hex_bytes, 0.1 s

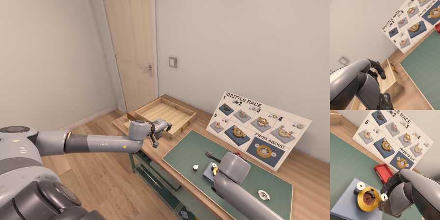R 289 564 297, 0 100 0, 79 0 61, 15, tips 17 31 123, 25 63 124, 6 61 124, -13 40 67. L -9 514 504, 12 94 33, -64 32 -69, 20, tips 17 -21 108, 26 -72 109, 6 -44 75, -13 -40 66. Camera 1441, 0 57 82, 100 0 0

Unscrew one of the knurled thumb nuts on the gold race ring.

7F87FA8067FB805720FFF8178D97A27F37A47E18007A47D98007FF7D1800800800800800800C8F800800800800800800800800800800800800
